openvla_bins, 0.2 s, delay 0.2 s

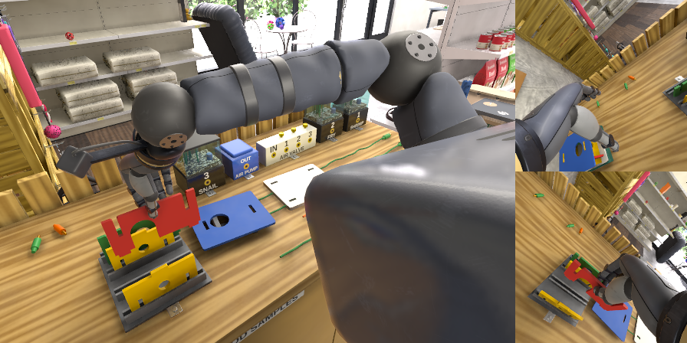R -181 62 512, 3 83 56, -68 -39 62, 2, tips 15 38 124, 21 56 125, 4 54 125, -13 51 122, -27 52 109. L -445 63 380, 3 83 56, 57 44 -69, 96, tips 15 12 123, 21 -106 124, 4 -106 125, -13 -107 122, -28 -104 102. Camera 501, -3 -83 -56

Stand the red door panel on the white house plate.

158 118 148 127 130 128 0 128 128 128 128 128 128 128 128 128 128 128 128 128 128 128 128 128 128 128 128 128 255 128 128 128 128 128 128 128 128 128 128 128 128 128 128 128
